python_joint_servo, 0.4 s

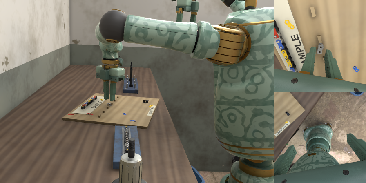R joints 142 33 -94 106 -93 120 -146, 394 -118 1171, 0 0 -100, 0 -100 0, 110. L joints 111 36 -112 92 124 -88 -11, 544 200 896, 0 0 -100, -100 0 0, 20. Torso joints 266. Camera -229 1091 1205, 57 -79 -23, -81 -59 5
right.servo_j([2.472, 0.570, -1.647, 1.856, -1.621, 2.100, -2.552])
right.gripper.move(0.110)
left.servo_j([1.931, 0.633, -1.953, 1.600, 2.156, -1.533, -0.197])
left.gripper.move(0.020)
torso.move(0.266)

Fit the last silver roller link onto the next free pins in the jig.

left.servo_j([1.910, 0.631, -1.953, 1.595, 2.134, -1.517, -0.202])
